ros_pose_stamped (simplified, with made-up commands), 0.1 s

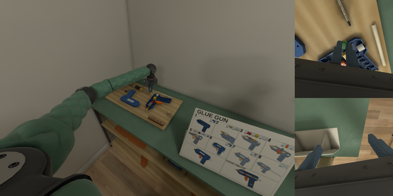R 644 -560 1167, 0 0 -100, 0 -100 0, 110. L 911 276 882, 0 0 -100, 56 -83 0, 11. Base. Head 20 40. Camera 143 26 1479, 71 26 -65, 34 -94 0
right_pose: {position: {x: 0.6445, y: -0.5603, z: 1.1675}, orientation: {x: -1.000, y: 0.000, z: 0.001, w: 0.001}}
right_gripper: {position: 0.1100}
left_pose: {position: {x: 0.9105, y: 0.2763, z: 0.8819}, orientation: {x: 0.956, y: 0.294, z: 0.002, w: 0.000}}
left_gripper: {position: 0.0112}
base: {forward: 0.0000, left: 0.0000, turn_left: 0.000}
head: {pan: 0.347, tilt: 0.699}

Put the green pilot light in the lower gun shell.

right_pose: {position: {x: 0.6446, y: -0.5601, z: 1.1676}, orientation: {x: -1.000, y: 0.000, z: 0.001, w: 0.000}}
left_pose: {position: {x: 0.8965, y: 0.2700, z: 0.8806}, orientation: {x: 0.977, y: 0.214, z: 0.001, w: 0.000}}
left_gripper: {position: 0.0086}
